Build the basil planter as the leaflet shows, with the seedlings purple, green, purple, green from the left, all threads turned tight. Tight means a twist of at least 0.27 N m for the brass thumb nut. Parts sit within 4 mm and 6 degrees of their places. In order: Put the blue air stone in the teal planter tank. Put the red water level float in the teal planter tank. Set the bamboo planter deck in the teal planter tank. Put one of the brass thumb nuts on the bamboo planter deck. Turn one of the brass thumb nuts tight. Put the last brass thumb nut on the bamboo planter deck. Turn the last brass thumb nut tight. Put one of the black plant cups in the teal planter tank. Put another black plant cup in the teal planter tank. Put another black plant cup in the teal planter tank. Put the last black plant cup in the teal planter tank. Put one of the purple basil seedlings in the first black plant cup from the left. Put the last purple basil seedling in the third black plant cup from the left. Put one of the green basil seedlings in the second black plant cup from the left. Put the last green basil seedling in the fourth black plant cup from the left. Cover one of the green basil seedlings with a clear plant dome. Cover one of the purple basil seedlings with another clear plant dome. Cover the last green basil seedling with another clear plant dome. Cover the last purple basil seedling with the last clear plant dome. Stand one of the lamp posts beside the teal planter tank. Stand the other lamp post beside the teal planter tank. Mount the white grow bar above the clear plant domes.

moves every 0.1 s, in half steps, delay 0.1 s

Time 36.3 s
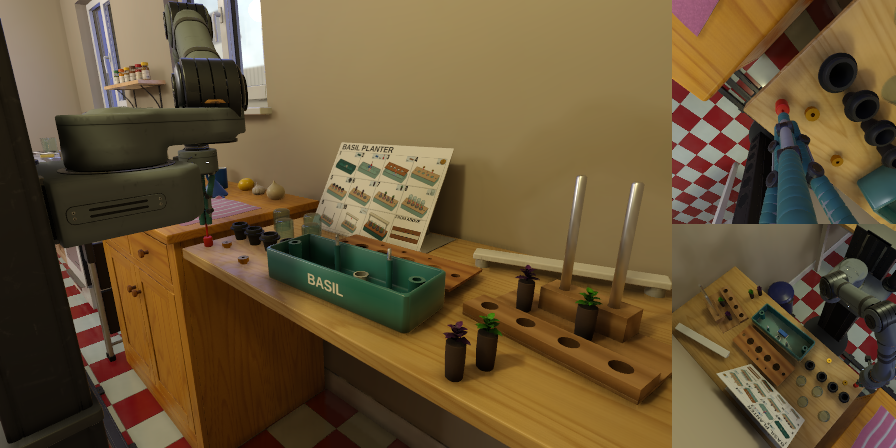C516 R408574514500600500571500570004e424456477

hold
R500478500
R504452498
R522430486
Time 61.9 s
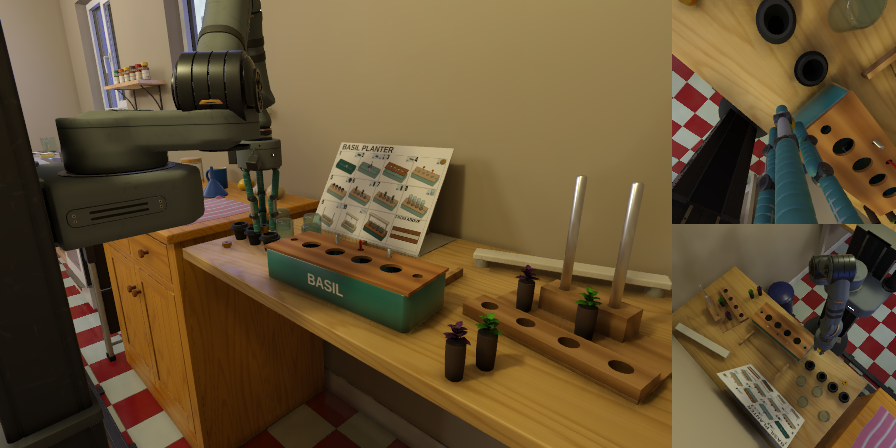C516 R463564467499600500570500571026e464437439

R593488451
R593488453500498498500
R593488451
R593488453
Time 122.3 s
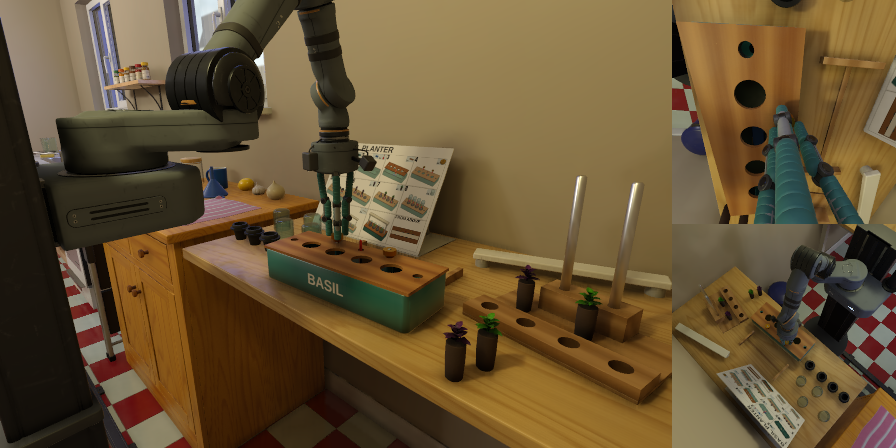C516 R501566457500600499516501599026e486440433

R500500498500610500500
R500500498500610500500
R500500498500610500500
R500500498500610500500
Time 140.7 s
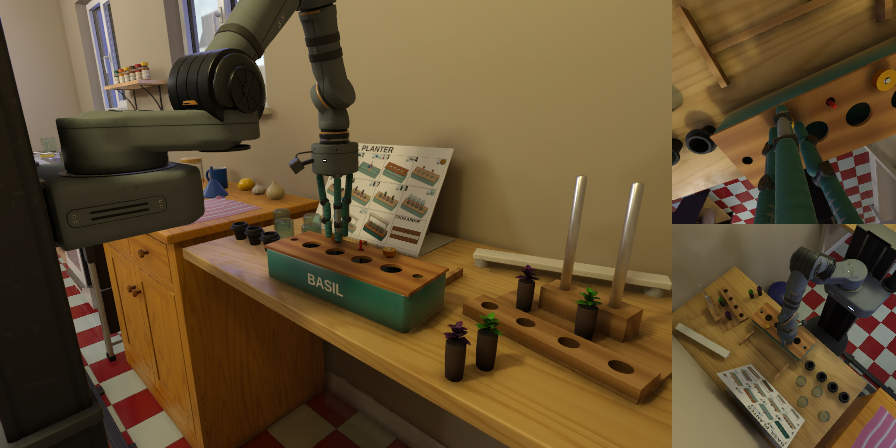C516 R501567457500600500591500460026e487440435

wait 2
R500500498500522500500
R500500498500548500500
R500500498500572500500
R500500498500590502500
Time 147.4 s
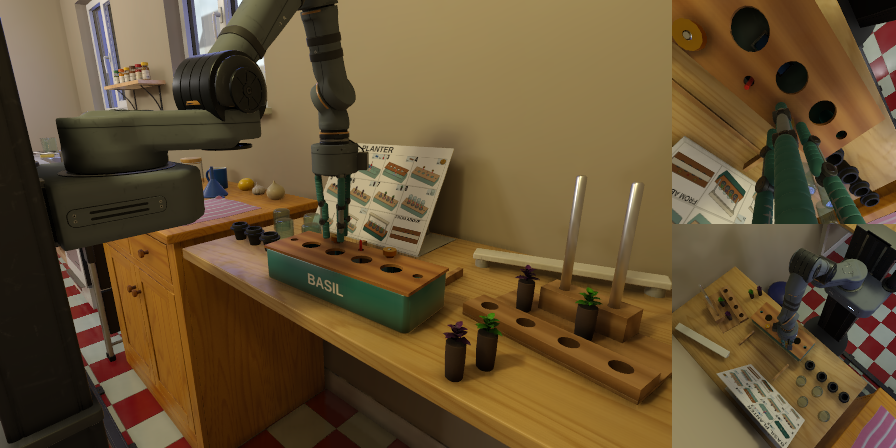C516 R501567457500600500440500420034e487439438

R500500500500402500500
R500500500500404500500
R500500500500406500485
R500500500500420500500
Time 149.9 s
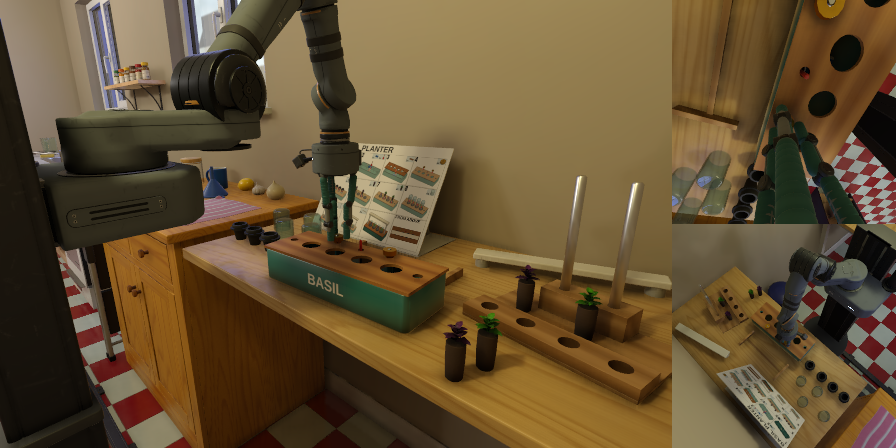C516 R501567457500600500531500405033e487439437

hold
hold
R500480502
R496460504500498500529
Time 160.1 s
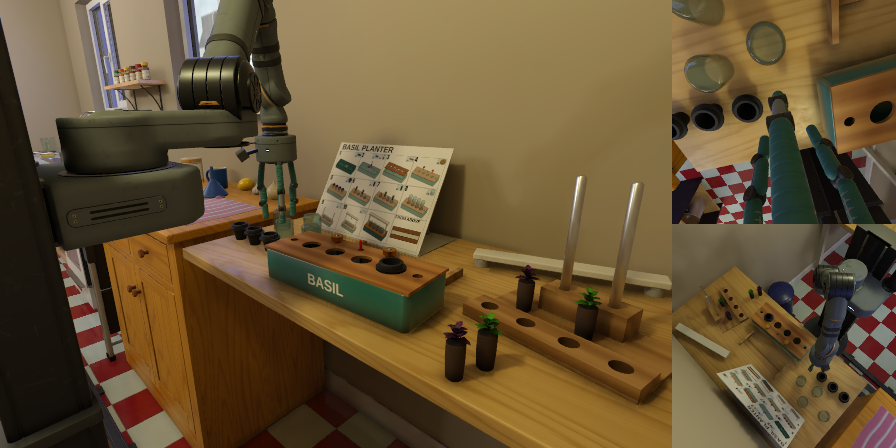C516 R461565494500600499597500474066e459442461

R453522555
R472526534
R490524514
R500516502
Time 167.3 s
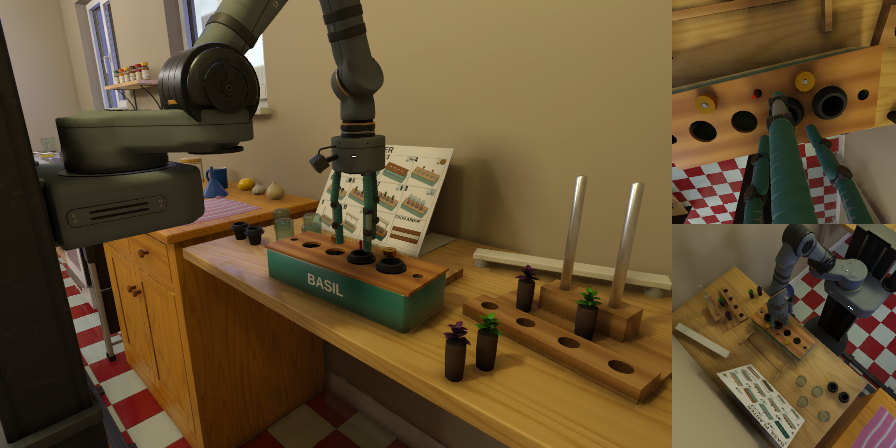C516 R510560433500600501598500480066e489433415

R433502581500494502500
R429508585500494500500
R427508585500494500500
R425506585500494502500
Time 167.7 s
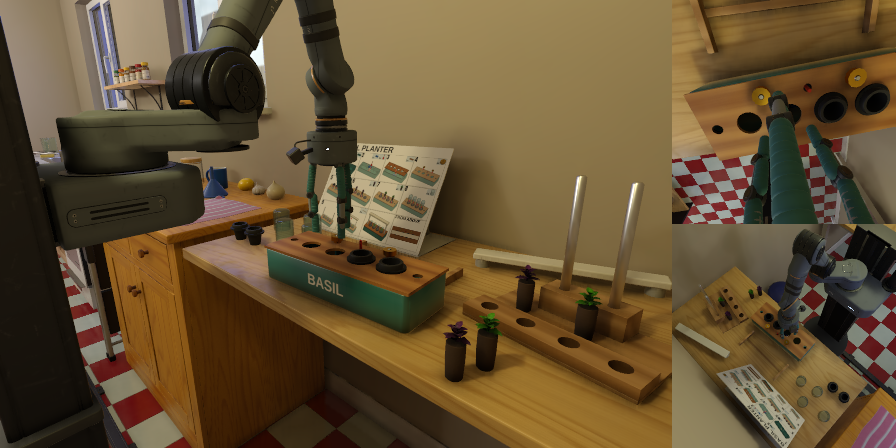C516 R498560448500600500599500483066e483433426

R425506585500494502500
R427508585500494500500
R427508585502494500500
R427506585502494502500
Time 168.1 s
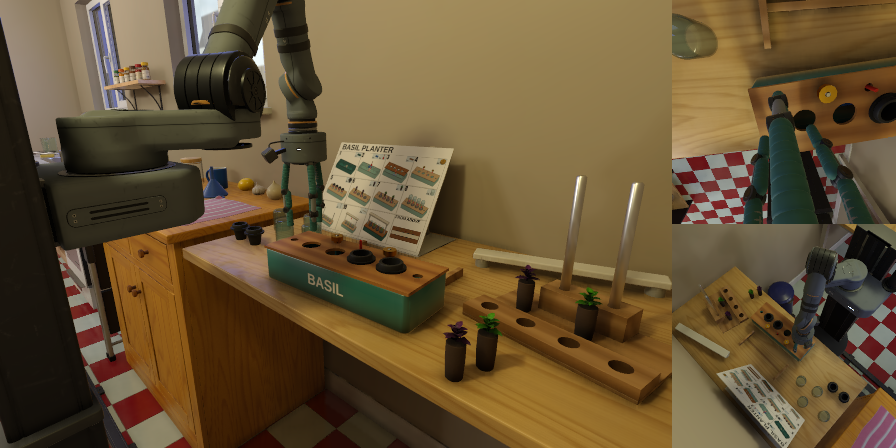C516 R480562469501600499599499488066e470436445

R429506583502494502500
R429506583500494502500
R429506585500494500500
R427506585502494500500
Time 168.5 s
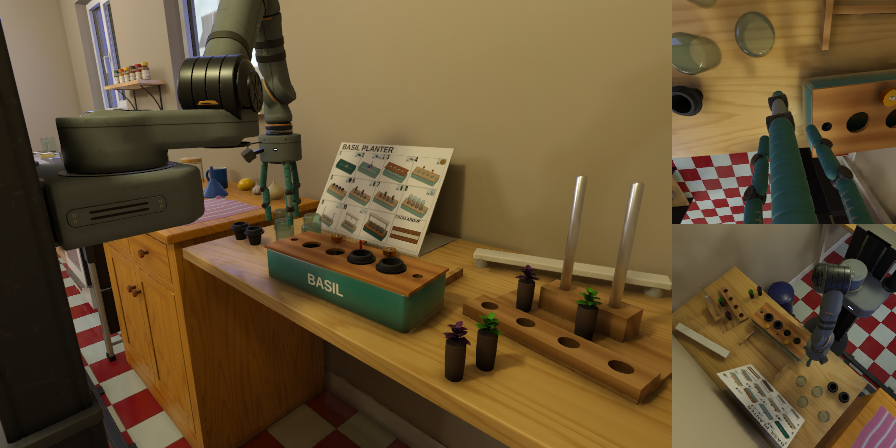C516 R465563487500600499600500492066e460440458

R427508585502494500500e453528547
R429506583502494502500
R431506581502494502500
R439514571502494500500
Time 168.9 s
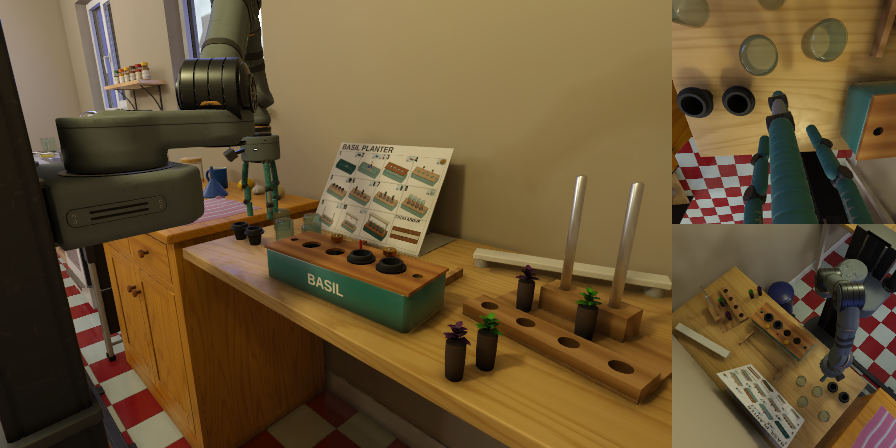C516 R451565503500600499600500496066e452444467

R451522557
R472524532502498500500
R492524512
R500516502
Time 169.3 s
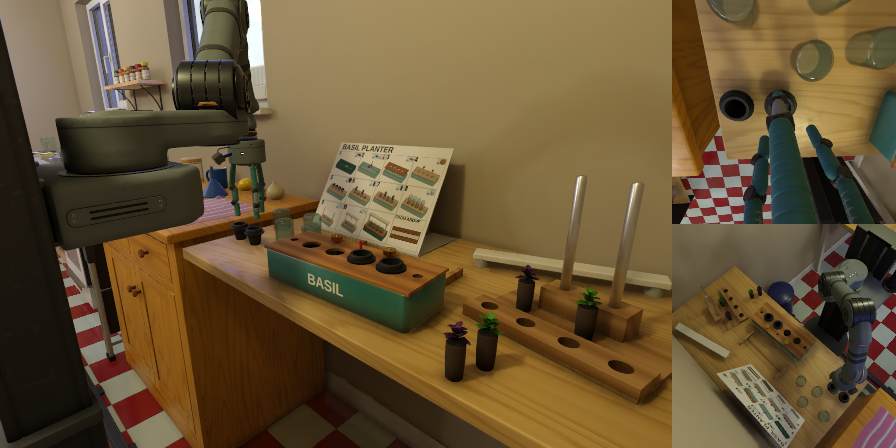C516 R441569515501600499600499499066e445451476

hold
hold
hold
R502510500
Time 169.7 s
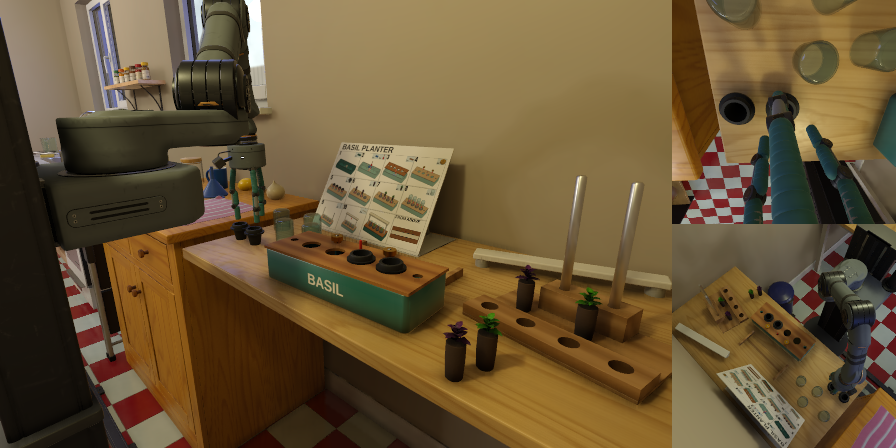C516 R441571516500600500600500499066e445452477

R502524502
R502534504
R500534502
R500528500
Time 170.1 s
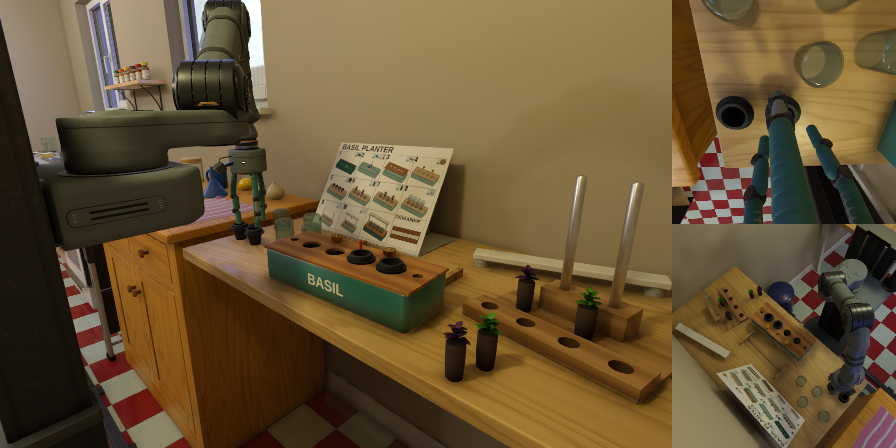C516 R441575516500600500600500499066e445455479

R500518500
hold
hold
R500500500
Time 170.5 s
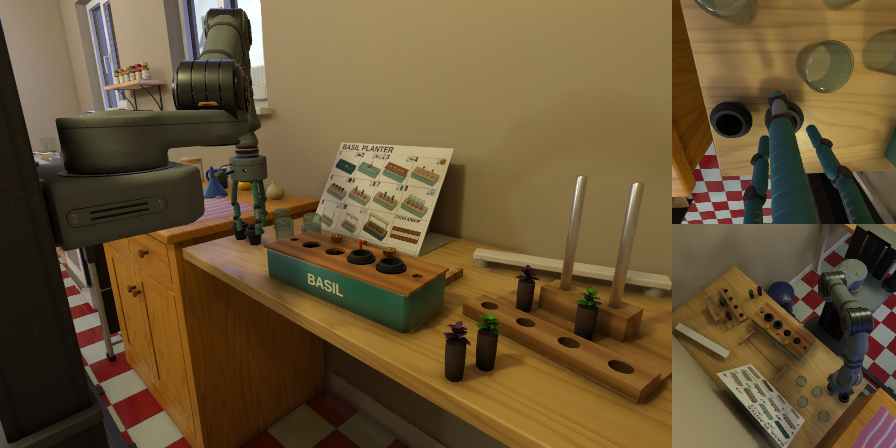C516 R441579516500600500600500499066e444458481

R500500500500500500477
hold
R500500500
hold
hold
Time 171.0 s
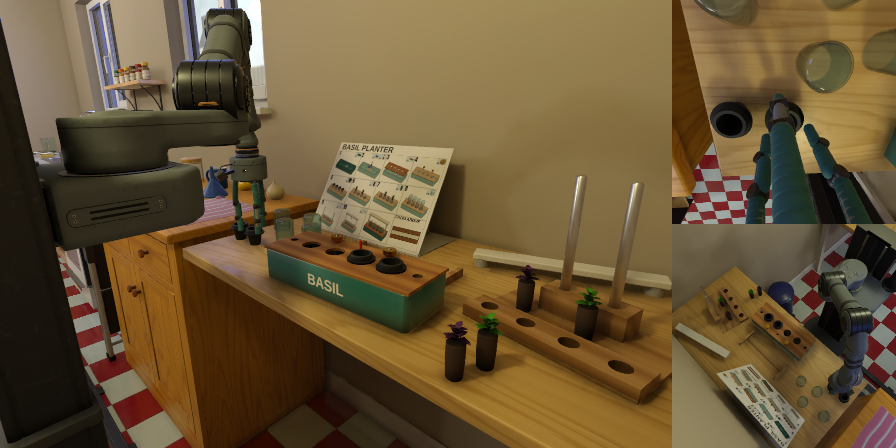C516 R441579516500600500600500499054e444458481

hold
hold
hold
R500478498
R502452496
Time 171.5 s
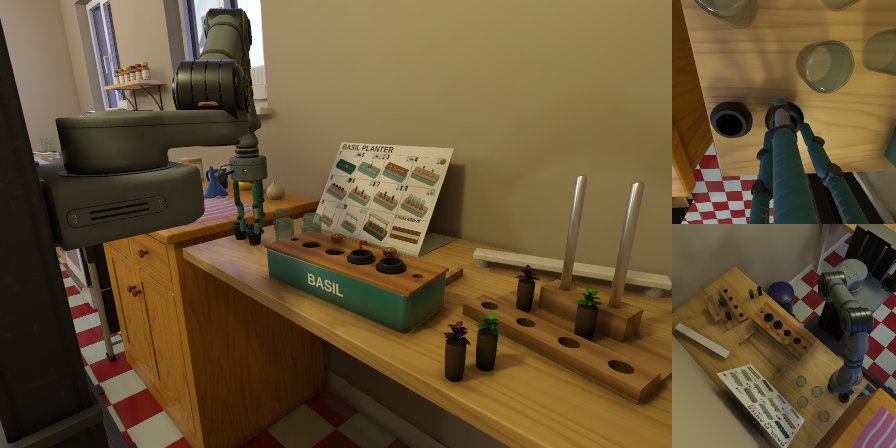C516 R441579516500600500600500499045e444458481

R512426486
R524412472
R539420452498504500500
R555442433498506500500
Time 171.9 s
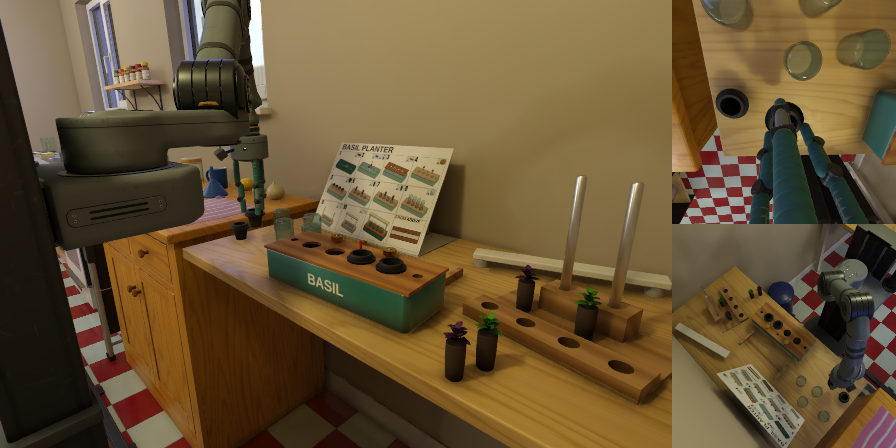C516 R446561510500600501600500498045e448444469

R565466419498508500500
R569482415498508500500
R571490413498506500500
R571492413498506500500
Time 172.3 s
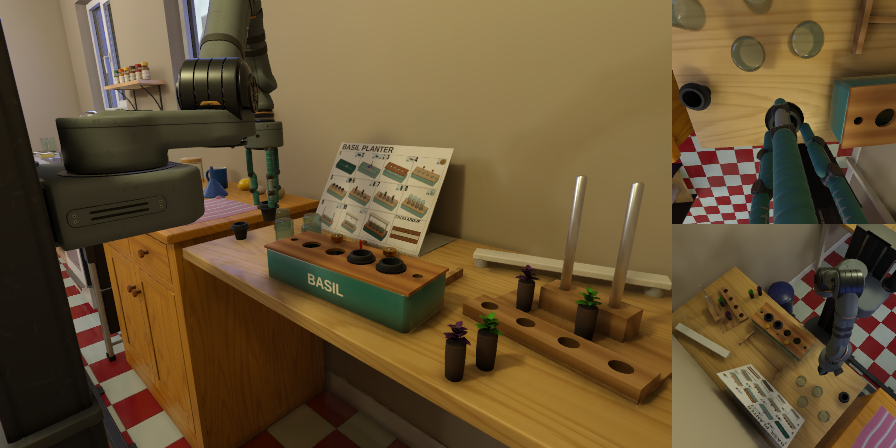C516 R458556495500600501600500494045e456437458

R569492413498508500500
R569490413498508500500
R569490413498506500500
R571492415500506500500
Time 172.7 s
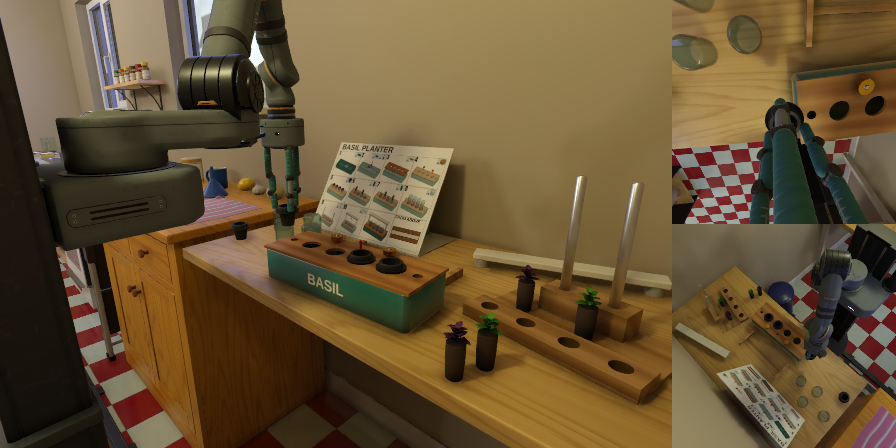C516 R473554476500600500599500489045e465432444

R571492413498508500500
R571490413498508498500
R569490415498508498500
R565492419498506500500
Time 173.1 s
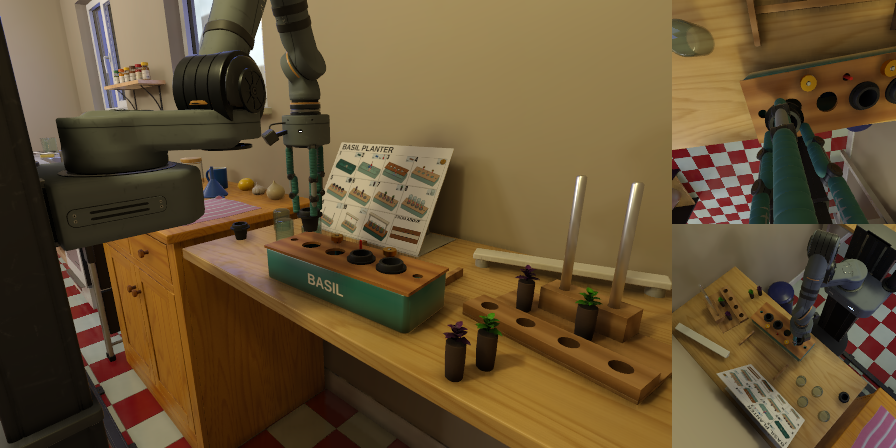C516 R490552455500600501598500483045e475428425

R557500429498506500500
R545510445
R528520468
R512524488500502498500
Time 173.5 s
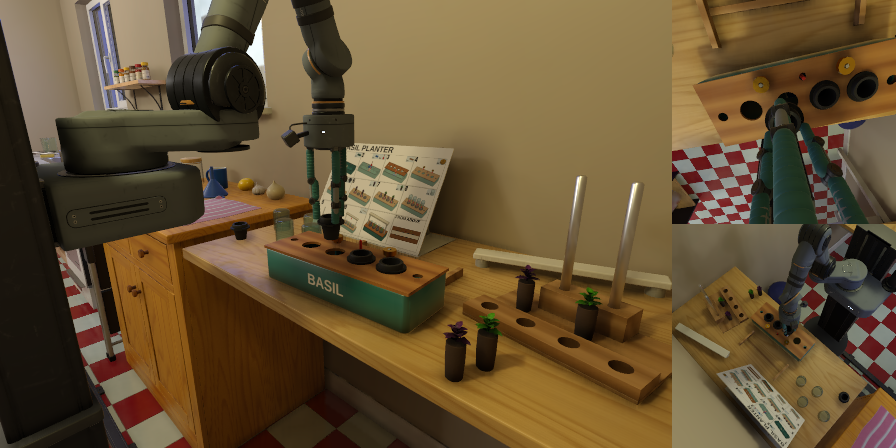C516 R499553443499600500598501480045e480428418

R502516498
hold
hold
R500516498
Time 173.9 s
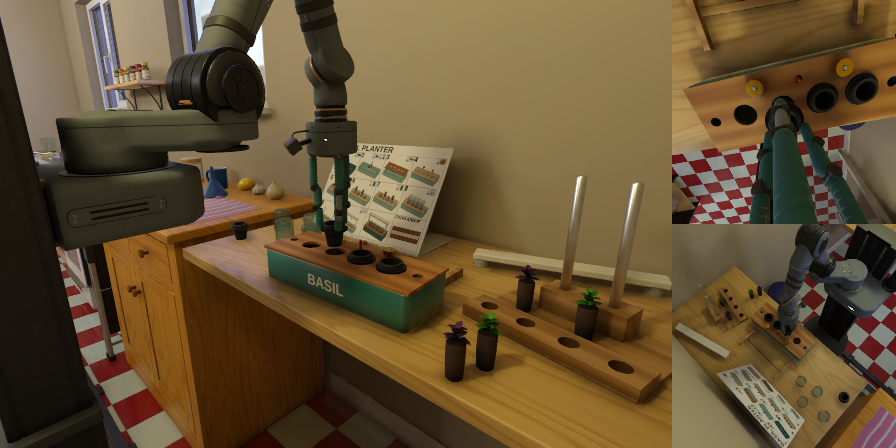C516 R499555442500600500598500479045e482430419

R502536500498500500500
R502548500
R502548502
R500538498
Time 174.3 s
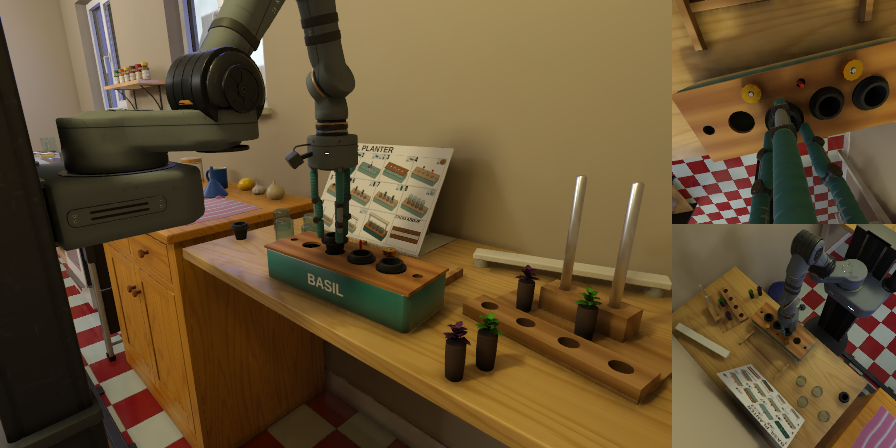C516 R500563442500600499598500479045e485433424

R500524498
R500510500
hold
hold
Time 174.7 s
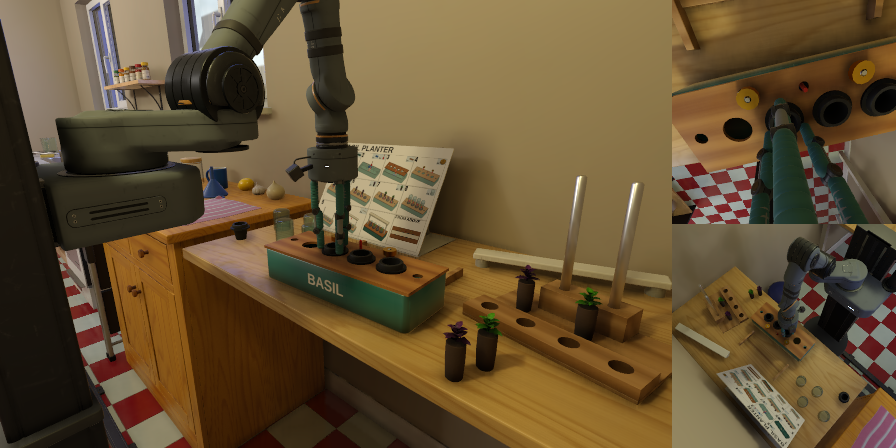C516 R500568442500600500598500479045e489437428

hold
R500500500500500500513
hold
hold
hold
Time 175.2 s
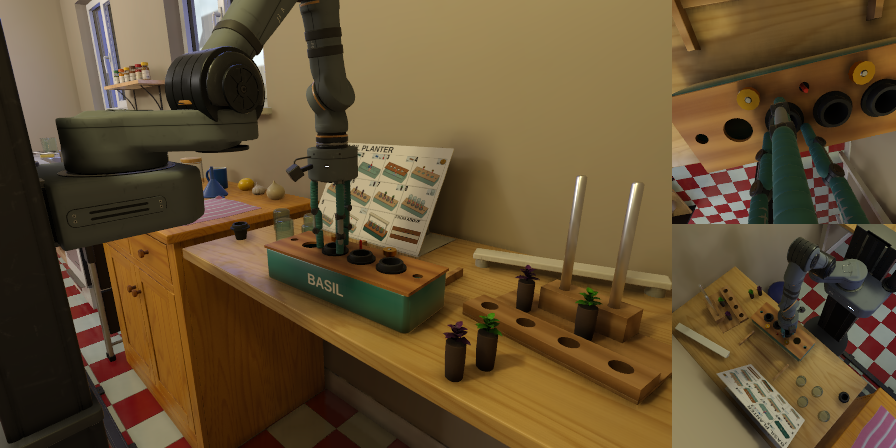C516 R500568442500600500598500479052e489437428

hold
hold
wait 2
R498480500
R496460504500500500508
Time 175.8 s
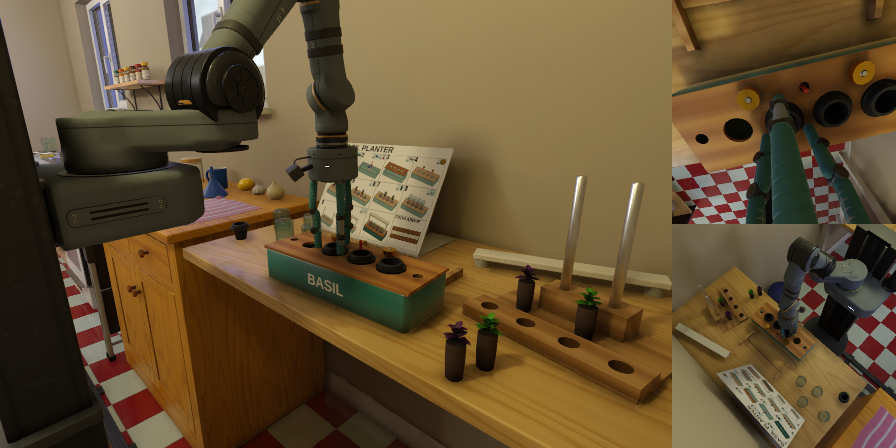C516 R500567442500600500598500479058e489437428

R480460522
R463474542
R445492565500502500500e460498536
R433506579e459508555
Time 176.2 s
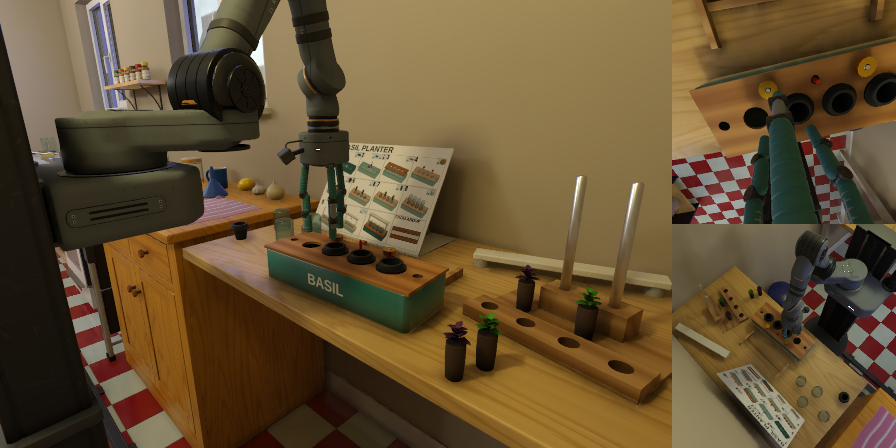C516 R494560448500600500598500479066e482432427

R427512581
R427510583500502502500
R425512583
R427512583
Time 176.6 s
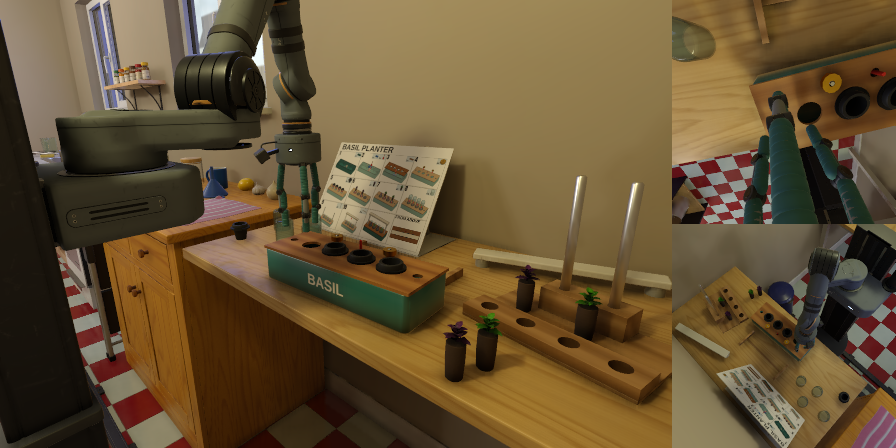C516 R479562466500600499597500477066e473435440

R427510583
R427510583502502500500
R427512583
R427512581502502502500
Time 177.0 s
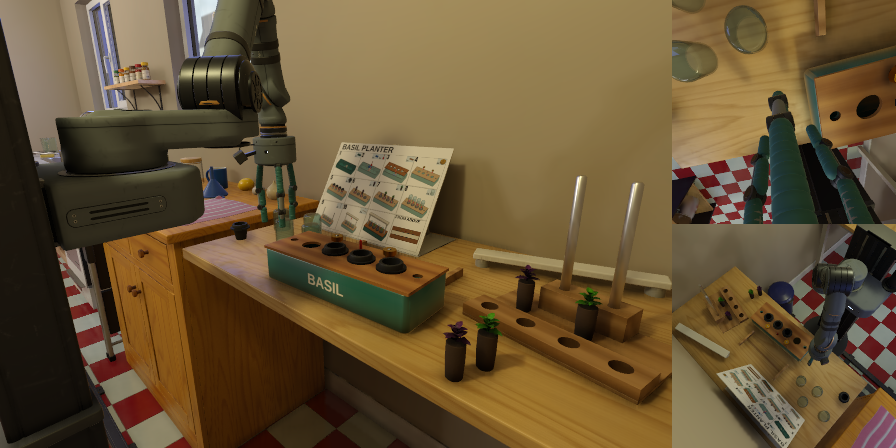C516 R462565486501600499597499476066e459440458

R429510581
R429510583
R427510583
R427512583502502500500
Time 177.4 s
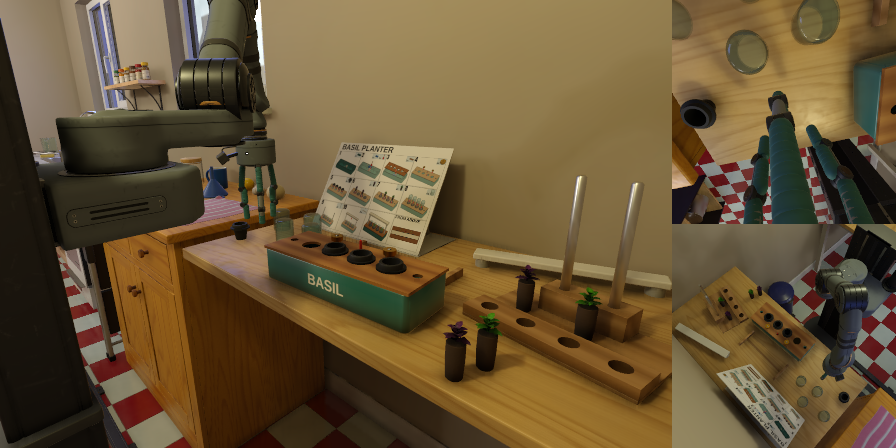C516 R448567502500600499597500476066e451444467

R429512583
R431510581
R437508571
R449508559502502500500
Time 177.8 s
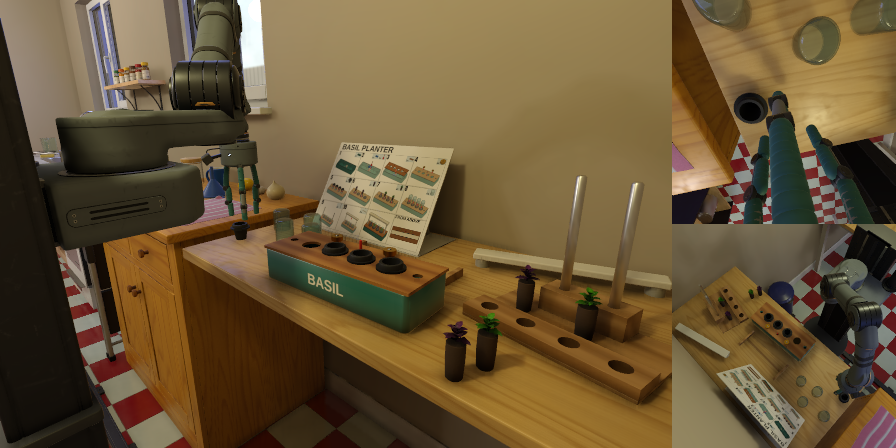C516 R432570522500600499597499475066e438453481

R462506540
R478504526
R490502512
R498500504
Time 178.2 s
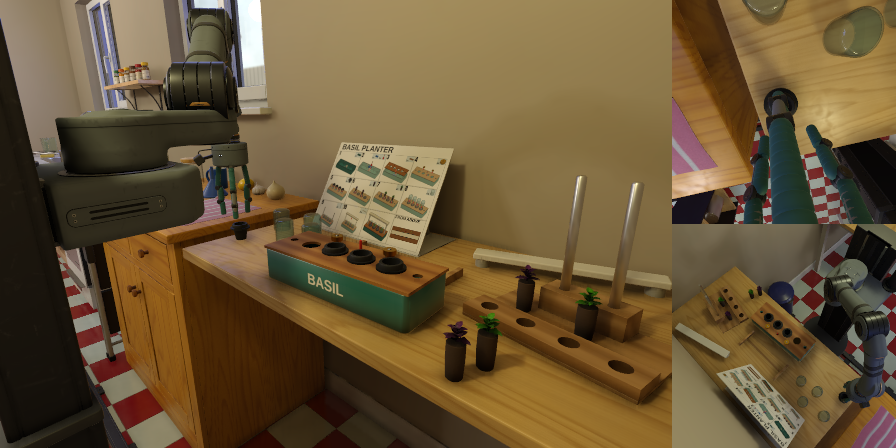C516 R426571528501600499596499473066e433457485

hold
hold
R508510504
R514520510500500502500
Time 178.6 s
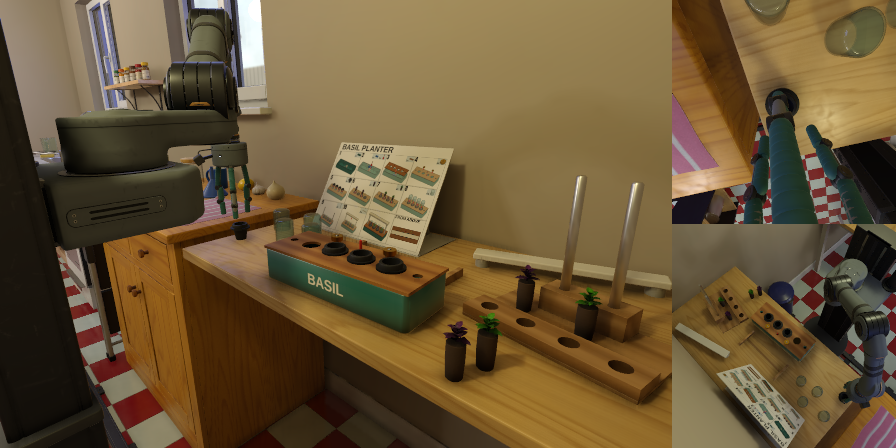C516 R426571528500600500596500474066e433457485

R512530508
R504538502
R498532500
R498520500
